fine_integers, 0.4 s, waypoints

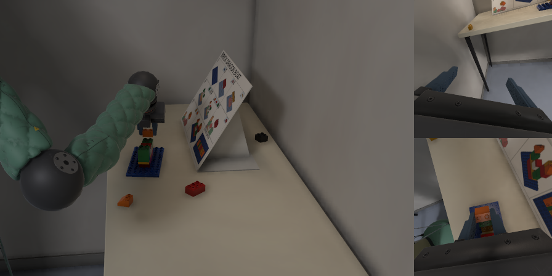R 663 -123 862, 22 48 -85, 90 -43 0, 31. L 327 241 771, 93 0 -37, -17 -88 -44, 110. Base. Camera 189 -1499 1471, 41 82 -40, 90 -43 3
66310,-12271,86169,-23370,-14781,-6633,3080,32726,24090,77139,-23263,5808,-15776,11000,0,0,0

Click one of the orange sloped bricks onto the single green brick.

66300,-11995,86206,-23375,-14780,-6625,5,32738,24098,77134,-23264,5808,-15777,11000,0,2,5
